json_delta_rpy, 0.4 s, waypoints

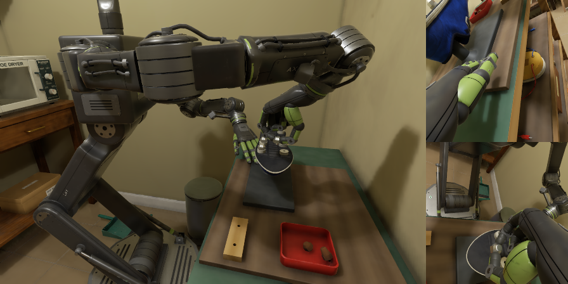R 484 -273 193, 0 1 -100, -71 70 0, 5, tips 18 32 106, 18 60 108, 6 44 65, -10 42 58, -22 41 52. L 431 38 -4, 5 -15 -99, -31 94 -16, 29, tips 56 -104 74, 26 -141 101, 5 -154 101, -18 -145 97, -40 -123 85. Base. Camera 364 -771 400, -5 92 -38, 100 5 -2

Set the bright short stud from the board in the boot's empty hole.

{"right": {"position": {"x": 28.3, "y": 44.0, "z": -11.2}, "rotation": {"roll": -0.1, "pitch": 0.3, "yaw": 31.1}, "grip": 0.00, "thumb": {"thumb_x": 0.3, "thumb_y": 1.9, "thumb_z": -1.9}, "index": {"index_x": 1.0, "index_y": -4.4, "index_z": -2.3}, "middle": {"middle_x": 0.0, "middle_y": 0.1, "middle_z": 0.0}, "ring": {"ring_x": -0.2, "ring_y": 0.2, "ring_z": -0.1}, "little": {"little_x": 0.4, "little_y": -0.4, "little_z": 0.1}}, "left": {"position": {"x": -3.8, "y": 4.5, "z": -12.3}, "rotation": {"roll": 3.7, "pitch": 2.2, "yaw": -0.2}, "grip": 0.14, "index": {"index_x": 0.2, "index_y": -2.6, "index_z": -3.5}, "middle": {"middle_x": -0.1, "middle_y": 24.1, "middle_z": 19.1}, "ring": {"ring_x": 0.0, "ring_y": 0.1, "ring_z": 0.2}, "little": {"little_x": -0.1, "little_y": 0.1, "little_z": 0.1}}}
